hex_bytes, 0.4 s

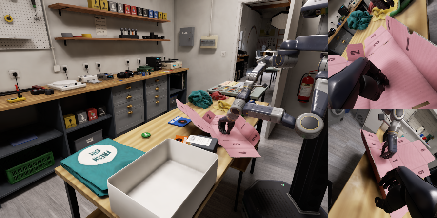R 554 435 1226, -4 100 -4, -71 -5 -70, 30, tips 15 25 124, 21 69 126, 3 69 125, -12 70 122, -28 72 109. L 388 520 1027, -2 100 1, 5 1 -100, 0, tips 12 -44 119, 23 -45 124, 2 -48 124, -12 -51 122, -27 -53 110. Base. Camera 1336, 0 33 94, 100 1 0

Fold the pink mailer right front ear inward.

963701ADC800800800B028008008008008008008008008008008008008008008008057FF7FD800800800FEC800800800800800800800800800800800800800800800800800800
